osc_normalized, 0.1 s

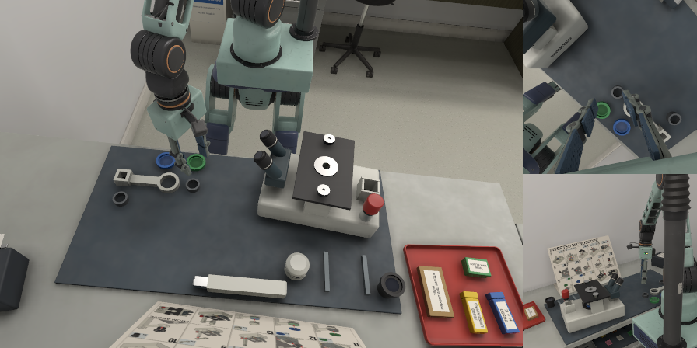R 405 -108 131, 0 10 -100, 86 -50 -4, 52. Base. Camera 862 56 767, -56 -1 -83, -9 99 5

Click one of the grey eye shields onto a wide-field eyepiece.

[0.011, -0.028, -0.079, -0.036, 0.003, 0.003, 0.25, 0.000, 0.000, 0.000]
